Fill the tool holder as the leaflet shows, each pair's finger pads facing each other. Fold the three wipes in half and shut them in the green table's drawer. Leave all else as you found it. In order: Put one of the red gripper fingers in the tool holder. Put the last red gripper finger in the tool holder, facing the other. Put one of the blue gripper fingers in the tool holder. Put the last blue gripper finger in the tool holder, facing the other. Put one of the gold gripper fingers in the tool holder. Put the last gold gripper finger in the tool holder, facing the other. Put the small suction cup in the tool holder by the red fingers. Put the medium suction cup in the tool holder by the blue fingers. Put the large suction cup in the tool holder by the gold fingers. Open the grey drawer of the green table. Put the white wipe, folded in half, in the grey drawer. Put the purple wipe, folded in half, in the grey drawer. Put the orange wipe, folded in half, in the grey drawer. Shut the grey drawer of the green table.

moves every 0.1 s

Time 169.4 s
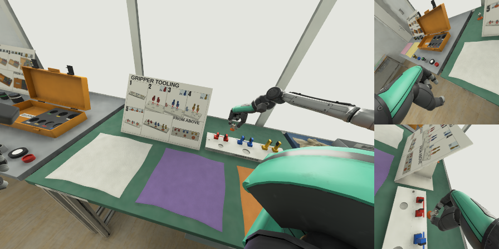C536 R566588374500600500425500566003t515534624i516558625m507545563r490543556l478541551e613527282 L407573288500600500570500428022t515479625i515428626m507457574r490460566l479461560e394568202 E460529

R479501474499504501500
R478502475500505501500i503484494
R478508477500506500500
R479515480500507500500
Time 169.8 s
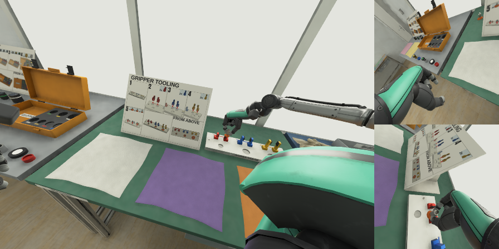C536 R557590363500600500431500572002t515534624i517558625m507545563r490543556l478541551e614522276 L407573288500600500570500428022t515479625i515428626m507457574r490460566l479461560e394568203 E460529

R484522487500505500500
R490526492500503500500t502514496i502486495
R494524496t502508498i501491497l500500499
R497518499t501507498i500493498
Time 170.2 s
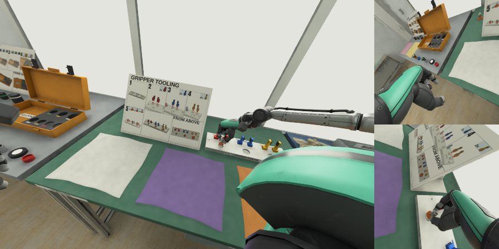C536 R553601360500600500434500575003t516533624i517558625m507545563r490543556l478542551e613519278 L407573288500600500570500428022t515479625i515428626m507457574r490460566l479461560e394568202 E460529

R499510500
Rl500500501
hold
hold
R502500501
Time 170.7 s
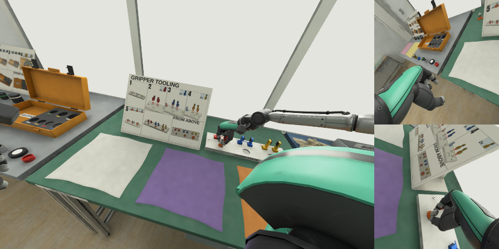C536 R553602360500600500434500575003t516534624i516559626m507545563r490543556l478542551e613519279 L407573288500600500570500428022t515479625i515428626m507457574r490460566l479461560e394568202 E460529

R503501501
hold
R501501500
hold
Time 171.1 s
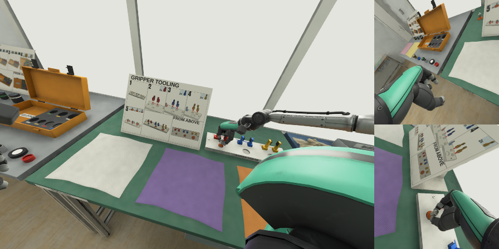C536 R554603361500600500434500575003t516534624i516559626m507545563r490543556l478542551e613520279 L407573288500600500570500428022t515479625i515428626m507457574r490460566l479461560e394568202 E460529

hold
R500500500
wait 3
R500501500
R500502500
R500502500
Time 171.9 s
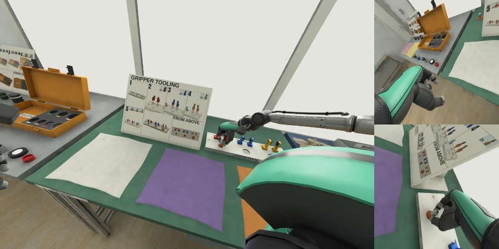C536 R554604361500600500434500575003t516534624i516559626m507545563r490543556l478542551e613520280 L407573288500600500570500428022t515479625i515428626m507457574r490460566l479461560e394568202 E460529

R500502499
R500502499
R500502500
R500502500
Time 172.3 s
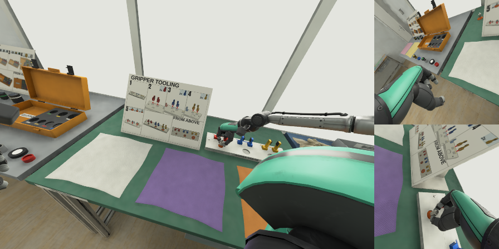C536 R554605361500600500434500575003t516534624i516559626m507545563r490543556l478542551e612520280 L407573288500600500570500428022t515479625i515428626m507457574r490460566l479461560e394568202 E460529

R500502500
R500502500
hold
R500501499
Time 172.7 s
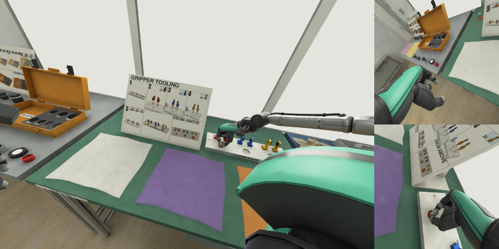C536 R554605361500600500434500575003t516534624i516559626m507545563r490543556l478542551e612520281 L407573288500600500570500428022t515479625i515428626m507457574r490460566l479461560e394568202 E460529

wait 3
Rt500504499i501496499
Rt500501500i500499500
Rt500499500i500501500
Rt500498500i500502500
Rt500498500i500502500
Rt500497500i499503500
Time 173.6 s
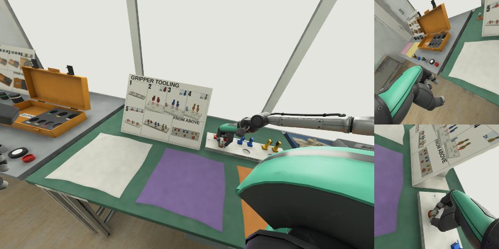C536 R554606360500600500434500575007t515531624i516561626m507545563r490543556l478542551e612520280 L407573288500600500570500428022t515479625i515428626m507457574r490460566l479461560e394568202 E460529

Rt500493500i499508500m500500503r500498503l500500501
Rt500495500i499507500m500499504r500497504l501497503
Rm499499508r500499505l501498505
Ri500501500r500499503l501499503
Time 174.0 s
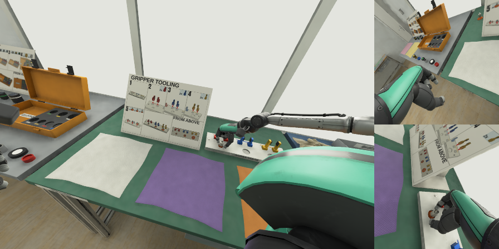C536 R554606360500600500434500575015t515526624i515569626m507544567r490541560l478539554e612520281 L407573288500600500570500428022t515479625i515428626m507457574r490460566l479461560e394568202 E460529

Rr500500502l500500502
Ri500499499m500500502r500500502l500500502
Rm500500502r500500502
Rm500500502r500500502
Rm500500502r500500502l501500502
Rr500500502
Rr500500502
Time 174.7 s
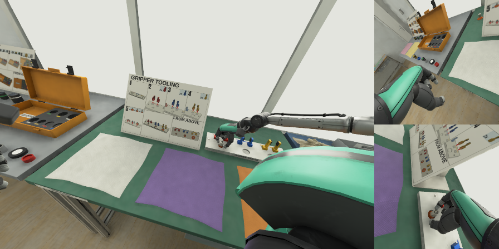C536 R554606360500600500434500575015t515525624i515569625m506543573r490541565l479539559e612520281 L407573288500600500570500428022t515479625i515428626m507457574r490460566l479461560e394568202 E460529

R500495500l500500501 L498499496t500501500i500499500
R500486500 L494498488e496496486
R499476499 L490497478e491489472
R497467496 L486496469e491487462
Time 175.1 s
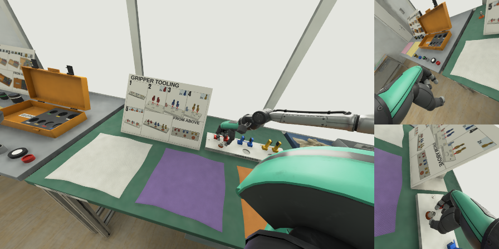C536 R553600360500600500434500575015t515525624i515569625m506543574r490541566l479539560e613519278 L404573283500600500570500429023t515480625i515427626m507457574r490460566l479461560e392566196 E460529

R492465489 L483495464e494489456
R485468480 L482495463
R482472475500500500500 L482495463
R481473474 L481495463
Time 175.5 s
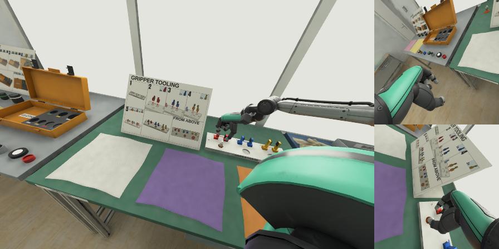C536 R548587353501600501434500575015t515526624i515569625m506543574r490541566l479539560e613515271 L397571268500600500570500428023t515480625i515427626m507457574r490460566l479461560e391561177 E460529

R476477477 L481495463
R468484483500501501500 L482495462
R463490488 L483496464
R463493492 L485496468e527429445
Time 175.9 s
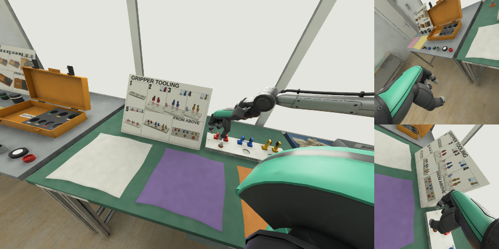C536 R536579345500600501435500576015t515526624i515569625m506543574r490541566l479539560e612511271 L389570252500600500570500428023t515480625i515427626m507457574r490460566l479461560e396546153 E460529

R464494493 L485495470e536423454
R463494492 L484494467e543435462
R461493491e494511533 L482493463
R459493490500501500500e492518539 L481494461
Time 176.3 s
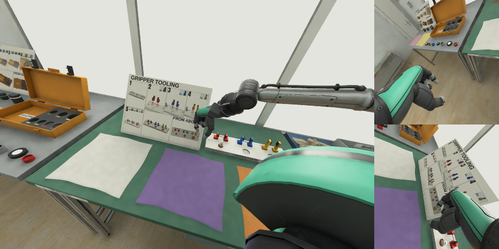C536 R522577342501600501435500576015t515526624i515569625m506543574r490541566l479539560e609513283 L383568239500600499570500428023t515480625i515427626m507457574r490460566l479461560e413518135 E460529

R458493490 L481495462
R458493491 L481495463500499500500
R460494492 L482496465
R468494493500501501500 L486496472
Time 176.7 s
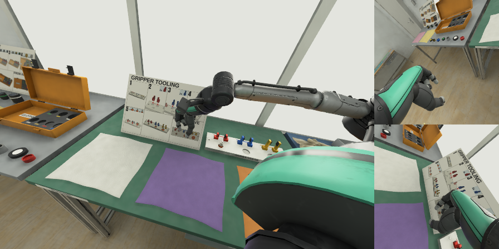C536 R502573337501600500436500577015t515526624i515569625m506543574r490541566l479539560e602527303 L374565222500600500570500429023t515480625i515427626m507457574r490460566l479461560e428512128 E460529

R478496495 L490497480
R489498497 L495499489
hold
L500499500500500500500
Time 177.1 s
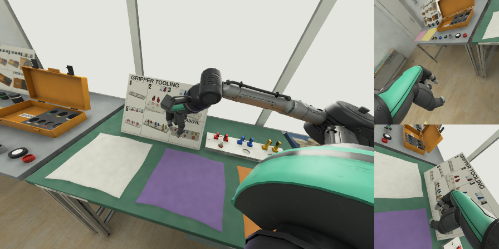C536 R496572336500600501437499577015t515526624i515569625m506543574r490541566l479539560e597537310 L372565216500600500570500429023t515480625i515427626m507457574r490460566l479461560e432512126 E460529

hold
hold
hold
B500501499
B500502494
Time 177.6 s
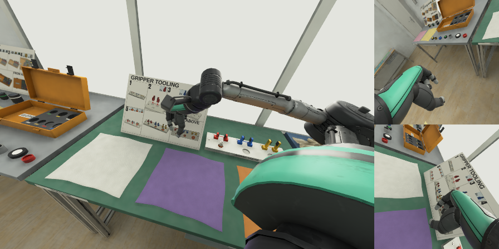C536 R496572336500600501436499577015t515526624i515569625m506543574r490541566l479539560e597537310 L372565216500600500570500429023t515480625i515427626m507457574r490460566l479461560e432512126 E460529

B500505488
B501508481
B501510475
B501512469
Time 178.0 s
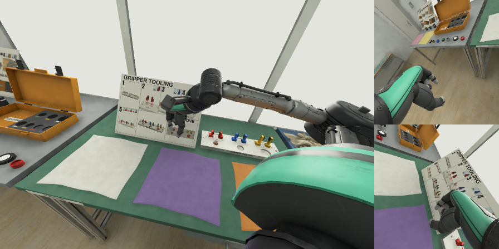C536 R497572336500600501436499577015t515526624i515569625m506543574r490541566l479539560e596537312 L372565216500600500570500429023t515480625i515427626m507457574r490460566l479461560e433512125 E460529

B501515464
B501517458
B501519452
B502522447
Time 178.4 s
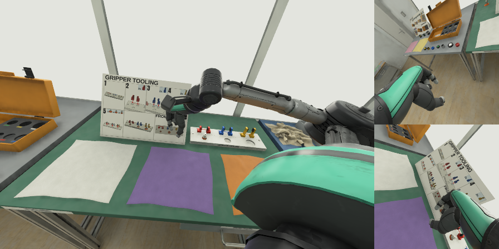C536 R496572336500600501436499577015t515526624i515569625m506543574r490541566l479539560e596537313 L372565216500600500570500429023t515480625i515427626m507457574r490460566l479461560e434512125 E460529

B503524442
B503525437
B503527433
B503529429
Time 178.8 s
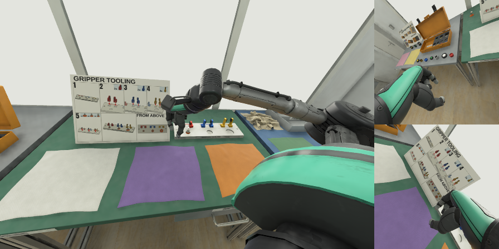C536 R496572336500600501436499577015t515526624i515569625m506543574r490541566l479539560e595537313 L372565216500600500570500429023t515480625i515427626m507457574r490460566l479461560e435512125 E460529

B503530426
B503531423
B504532420
B504533418
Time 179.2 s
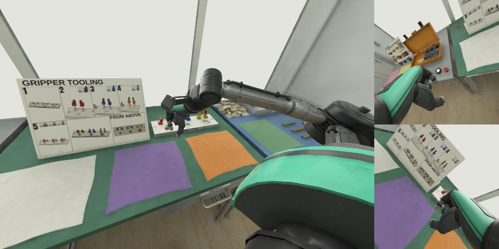C536 R496572336500600501436499577015t515526624i515569625m506543574r490541566l479539560e595537314 L372565216500600500570500429023t515480625i515427626m507457574r490460566l479461560e436512125 E460529

B504534417
B504534415
B504534414
B504535414
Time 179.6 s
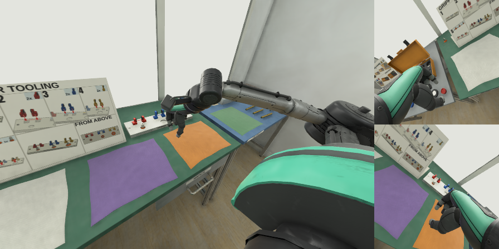C536 R496572336500600501436499577015t515526624i515569625m506543574r490541566l479539560e597537310 L372565216500600500570500429023t515480625i515427626m507457574r490460566l479461560e432512126 E460529

B504535414
B504534414
B504534415
B504534417
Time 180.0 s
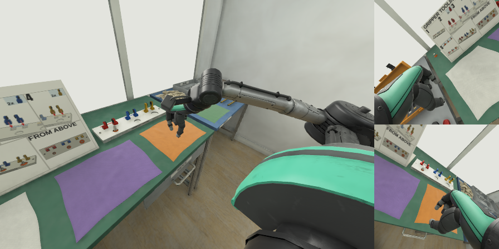C536 R496572336500600501436499577015t515526624i515569625m506543574r490541566l479539560e597537310 L372565216500600500570500429023t515480625i515427626m507457574r490460566l479461560e432512126 E460529

L500500500 B504533419
B504532421
B504531424
B503529428
